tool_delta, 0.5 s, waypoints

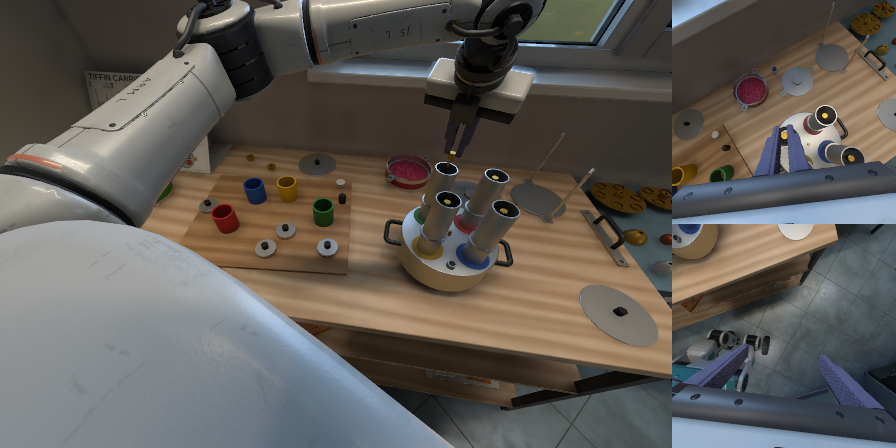R 400 253 -123, 0 100 0, 81 0 -59, 128. L 236 274 442, 24 90 37, 84 0 -55, 12. Base. Head 36 49. Camera 558, 0 75 66, 100 0 0

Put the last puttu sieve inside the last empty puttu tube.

R500500500 L484500532500500500488 B500500500 E500500
